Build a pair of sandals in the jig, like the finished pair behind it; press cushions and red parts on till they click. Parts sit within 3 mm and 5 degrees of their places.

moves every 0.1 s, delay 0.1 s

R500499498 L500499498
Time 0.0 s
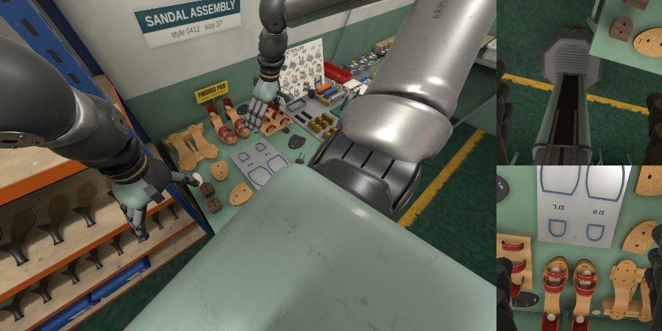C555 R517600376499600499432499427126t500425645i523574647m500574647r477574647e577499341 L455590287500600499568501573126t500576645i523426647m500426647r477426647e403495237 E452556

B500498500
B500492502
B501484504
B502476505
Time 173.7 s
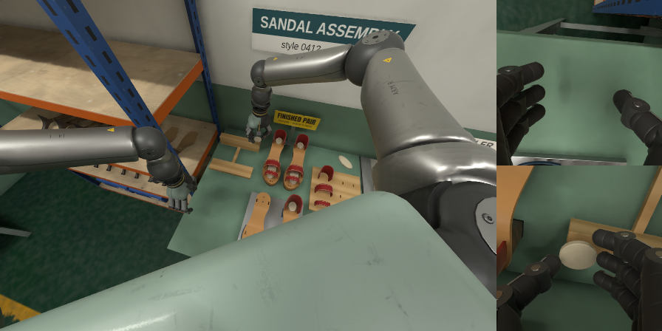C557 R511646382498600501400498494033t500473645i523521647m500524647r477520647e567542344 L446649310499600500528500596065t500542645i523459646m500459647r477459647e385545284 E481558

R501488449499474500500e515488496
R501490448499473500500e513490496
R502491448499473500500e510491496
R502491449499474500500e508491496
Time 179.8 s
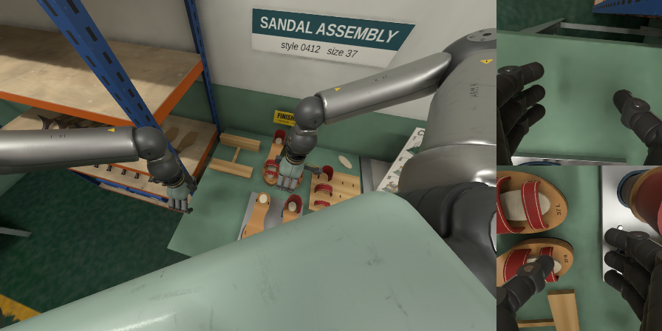C557 R539641326499600499468499405048t500466645i523532647m500532647r477532647e605537328 L445649310499600500528500596065t500542645i523459646m500459647r477459647e385546284 E481558

R548503519500513499500
R548503520500513499500
R547504520500513500500
R546505519500512500500
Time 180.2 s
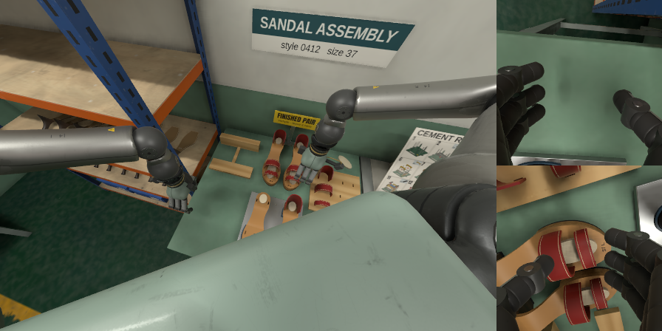C557 R560643335499600499450498413048t500466645i523532647m500532647r477532647e623542311 L446649310499600500528500596065t500542645i523459646m500459647r477459647e385546284 E481558

R547506519500512499500
R546506518500512499500
R546507518500513499500
R546508519500513499500
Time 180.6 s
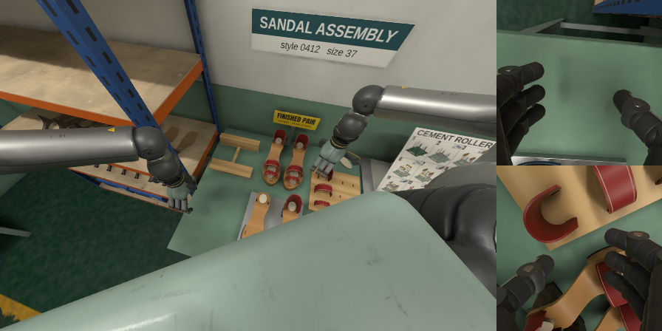C557 R580646344498600499435498424048t500466645i523532647m500532647r477532647e631547299 L445649310499600500528500596065t500542645i523459646m500459647r477459647e385546284 E481558

R546509519500512500500
R547509519500512500500
R545511518500512499500
R545512519500512499500
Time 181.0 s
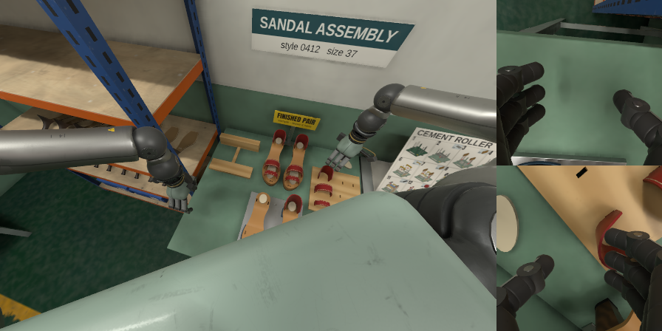C557 R601650353497600498422497437048t500466645i523532647m500532647r477532647e633549294 L445649310499600500528500596065t500542645i523459646m500459647r477459647e385546284 E481558

R542515517500512499500
R539517516501511499500
R528517511501507499500
R517516506500504499500
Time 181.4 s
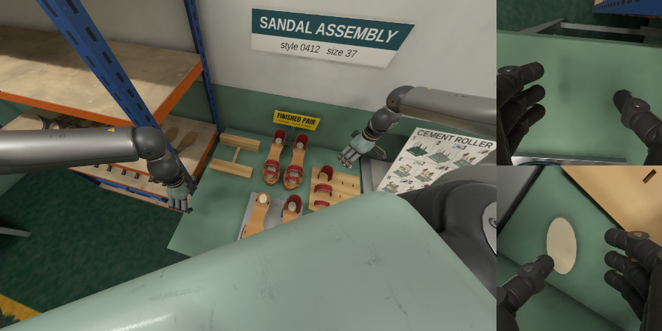C557 R619657361497600498412497452048t500466645i523532647m500532647r477532647e631549298 L445649310499600500528500596065t500542645i523459646m500459647r477459647e384546284 E481558

R507509502500502500500
R501502499501501500500
R499499498
hold
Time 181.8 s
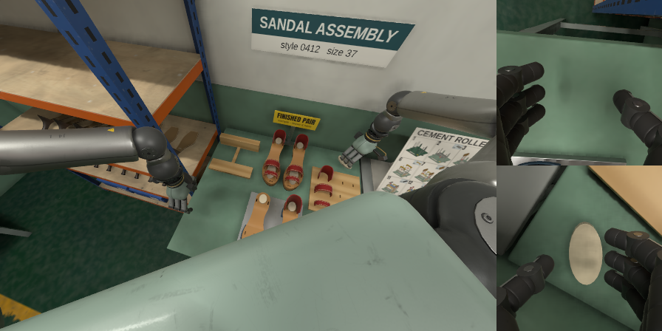C557 R624662363497600498410497456048t500466645i523532647m500532647r477532647e630550301 L445649310499600500528500596065t500542645i523459646m500459647r477459647e384546284 E481558

hold
hold
R498499499
hold
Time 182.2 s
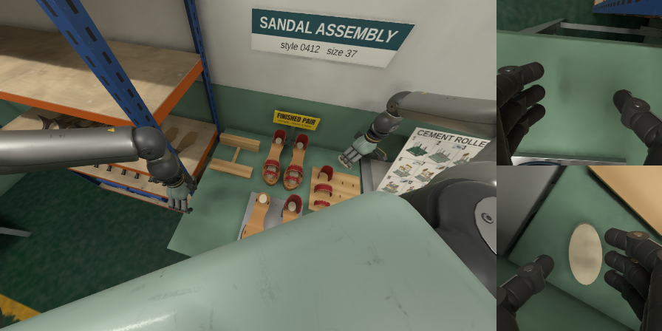C557 R624662363498600498410497456048t500466645i523532647m500532647r477532647e630550301 L445649310499600500528500596065t500542645i523459646m500459647r477459647e384546284 E481558

hold
R499498499
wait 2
R494501503500502500500t500498500i500502500m500502500r500502500
R490505507500503500500
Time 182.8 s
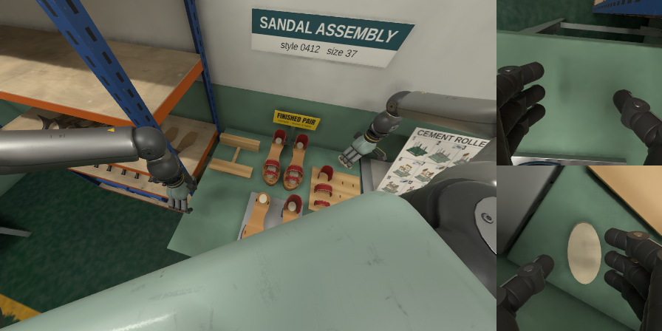C557 R624662363498600498410497456048t500466645i523532647m500532647r477532647e630550301 L445649310499600500528500596065t500542645i523459646m500459647r477459647e384546284 E481558

R492510505
R496513502501501499500
R499512499
R500509498
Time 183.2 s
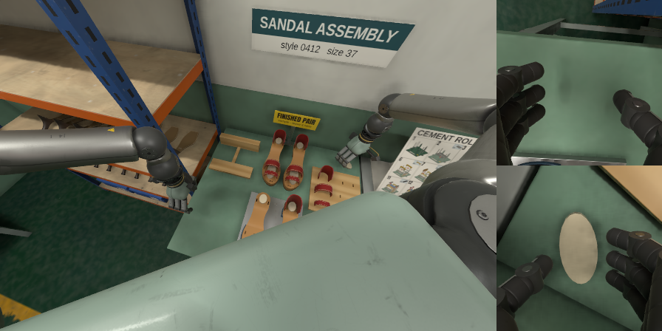C557 R621666366498600498409497458051t500465645i523534647m500534647r477534647e627551305 L445649310499600500528500596065t500542645i523459646m500459647r477459647e385546284 E481558

R500505498
hold
hold
hold
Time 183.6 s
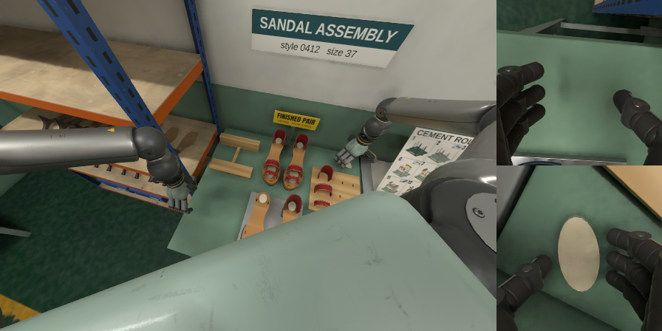C557 R621668366498600499409498458051t500465645i523534647m500534647r477533647e627551307 L445649310499600500528500596065t500542645i523459646m500459647r477459647e385546285 E481558

Rt500503500i500496500m500496500r500496500
R500500499t500507500i500493500m500493500r500493500
Rt500510500i500490500m500490500r500489500
Rt500502500i500499500m500499500r500499500
R499500498t500503500i500499500m500499500r500499500
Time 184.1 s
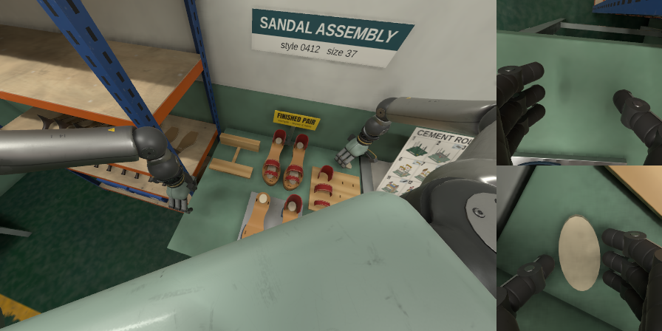C557 R621668366498600499409498458042t500468645i523528647m500528647r477529647e627551306 L445649310499600500528500596065t500542645i523459646m500459647r477459647e385546284 E481558

Rt500504500i500499500m500499500r500499500
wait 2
Ri500498500m500498500
Rr500499500
Rt500503499m500497499
hold
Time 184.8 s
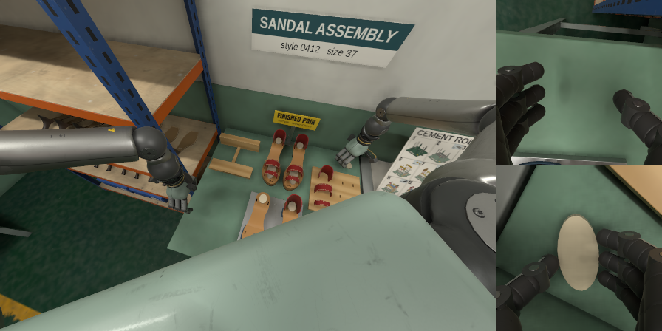C557 R621668366498600499409498458037t500472645i523524647m500526647r477525647e627551306 L445649310499600500528500596065t500542645i523459646m500459647r477459647e385546284 E481558

R499498498
R499495498i500499500r500499500
R498486498
R495476496
R487465492
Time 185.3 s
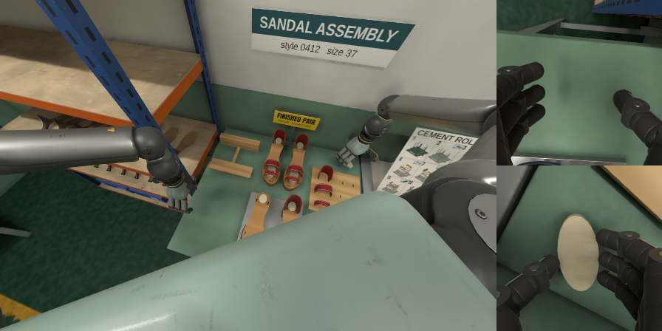C557 R620665365498600499409498458036t500472645i523524647m500526647r477525647e627551305 L445649310499600500528501596065t500542645i523459646m500459647r477459647e384546284 E481558

R479459488
R474456485499500501500
R473458485
R476468487
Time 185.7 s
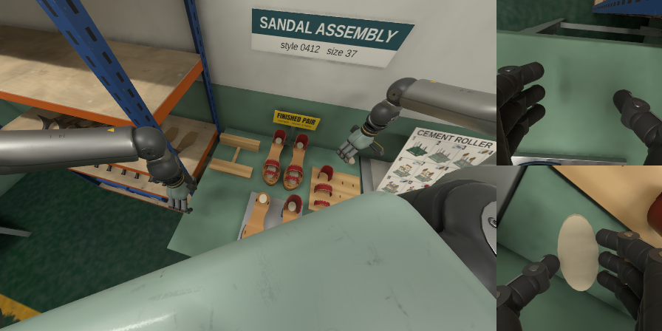C557 R611647361498600499409497458036t500472645i523524647m500526647r477524647e632549297 L445649310499600500528500596065t500542645i523459646m500459647r477459647e384546284 E481558

R481481490
R489491494
R496497497500500500500
hold
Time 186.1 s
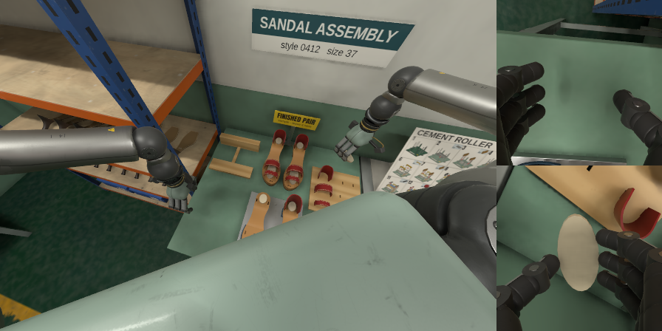C557 R605640357498600498409497458036t500472645i523524647m500526647r477524647e634548294 L445649310499600500528500596065t500542645i523459646m500459647r477459647e385546284 E481558

hold
B499500499
B495503490
B488507473
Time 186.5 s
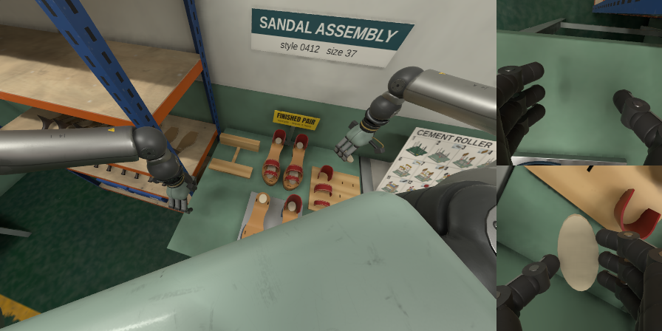C557 R605640357498600499409497458036t500472645i523524647m500526647r477524647e634548294 L445649310499600500528501596065t500542645i523459646m500459647r477459647e385546284 E481558

B480511455
B475514443
B474515440
B475514444
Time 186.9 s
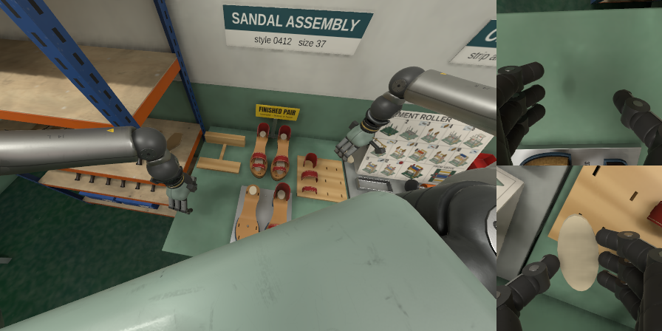C557 R605640356498600499409497458036t500472645i523524647m500526647r477524647e632548297 L445649309499600500528500596065t500542645i523459646m500459647r477459647e383546283 E481558

B480511456
B488507473
hold
hold
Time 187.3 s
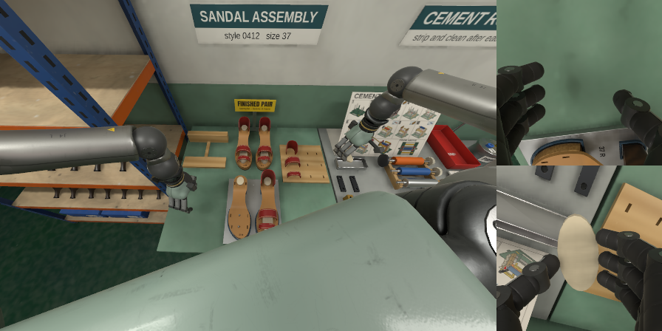C557 R605640358498600499409497458036t500472645i523524647m500526647r477524647e633548296 L445649311499600500528500596065t500542645i523459646m500459647r477459647e384546286 E481558

hold
hold
hold
hold
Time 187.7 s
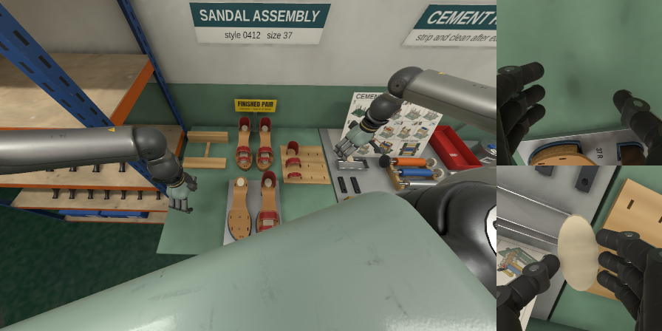C558 R605641357498600498409497458036t500472645i523524647m500526647r477524647e634548293 L445649310499600500528501596065t500542645i523459646m500459647r477459647e385546284 E481558

hold
hold
hold
hold
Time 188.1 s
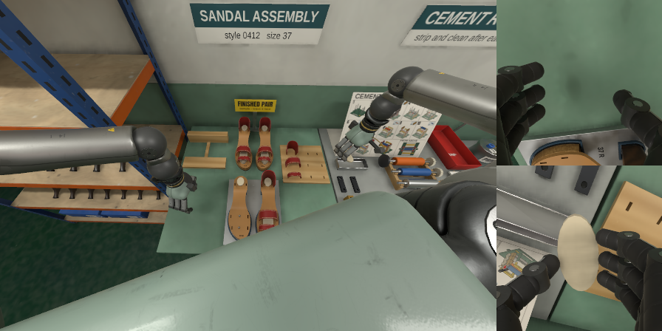C557 R605640357498600499409497458036t500472645i523524647m500526647r477524647e634548294 L445649310499600500528500596065t500542645i523459646m500459647r477459647e385546284 E481558

R490492496500501500500
R479485493500502500500
R465483490500504500500
R455485487500506499500
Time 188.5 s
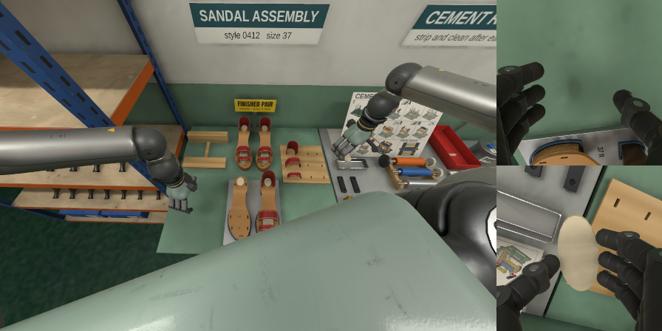C557 R599637356498600498408497460036t500472645i523524647m500526647r477524647e633548294 L445649310499600500528500596065t500542645i523459646m500459647r477459647e384546284 E481558

R450487486500506499500
R448489484499506500500
R449491482499506500500
R449493480500506500500
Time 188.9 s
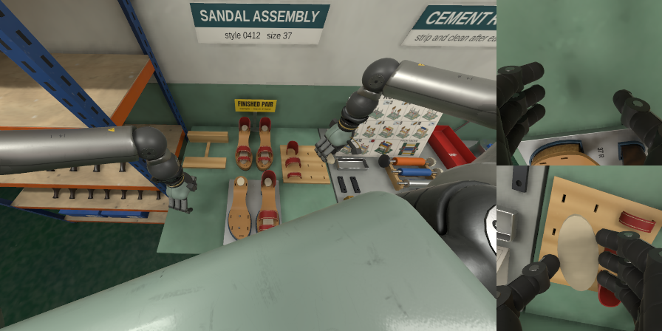C557 R578632349499600498405498469036t500472645i523524647m500526647r477524647e631546300 L445649310499600500528500596065t500542645i523459646m500459647r477459647e385546284 E481558

R449495478500506500500e481489527
R450496477499506501500e477485529
R450497475499506501500e472482531
R451500472499506500500e468482533
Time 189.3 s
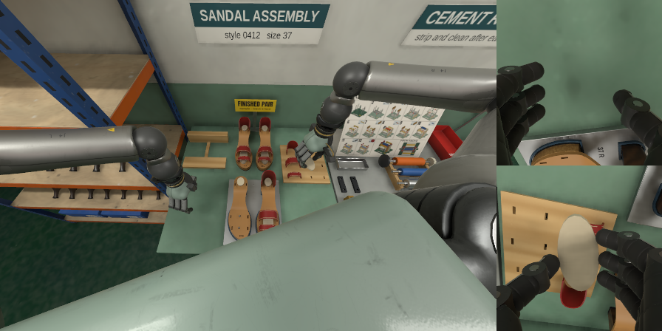C557 R556630340499600498403498477036t500472645i523524647m500526647r477524647e623542312 L445649310499600500528500596065t500542645i523459646m500459647r477459647e385546284 E481558

R453501471500506500500e465486532
R454502470500506500500
R455503468499506500500
R455505467499505501500
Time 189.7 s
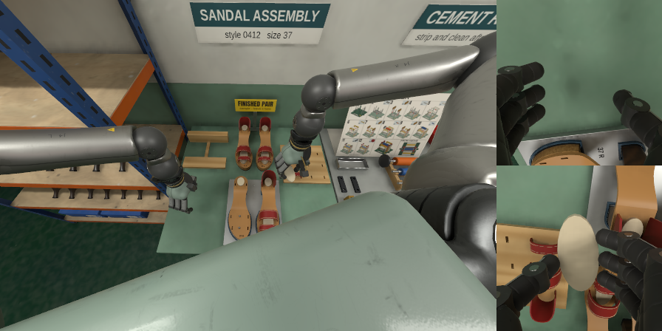C557 R536631328500600497401499486036t500472645i523524647m500526647r477524647e608535326 L446649310499600500528500596065t500542645i523459646m500459647r477459647e385546284 E481558

R456506466500505501500e446499528
R458507466500505500500e441500526
R459509465500505500500e438505522
R459511464499505500500e437510517
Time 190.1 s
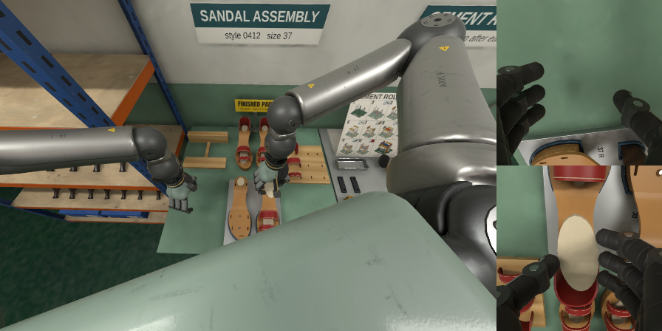C557 R518635314500600497400500493036t500472645i523524647m500526647r477524647e584535339 L446649310499600500528500596065t500542645i523459646m500459647r477459647e385546284 E481558

R460513463499505500500e435513512
R461515464500505500500
R463518465500504501500
R467521469500504501500
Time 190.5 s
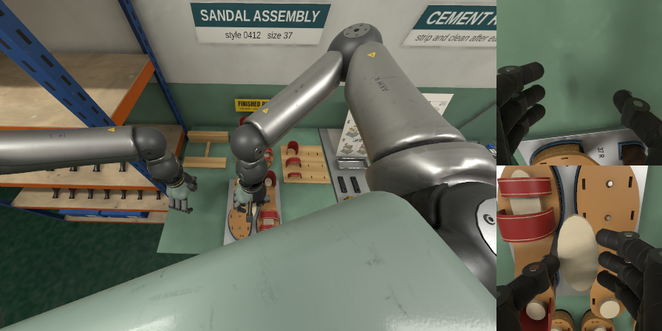C557 R501641298500600496400500500036t500472645i523524647m500526647r477524647e555540344 L446649310499600500528500596065t500542645i523459646m500459647r477459647e385546284 E481558

R478522478500503500500
R488521486
R496512494
R500503498
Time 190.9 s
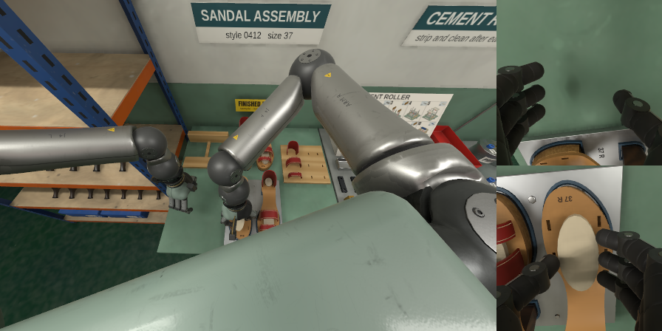C557 R492650290500600496400501503036t500472645i523524647m500526647r477524647e537550343 L446649310499600500528500596065t500542645i523459646m500459647r477459647e386546284 E481558

hold
hold
hold
hold
hold
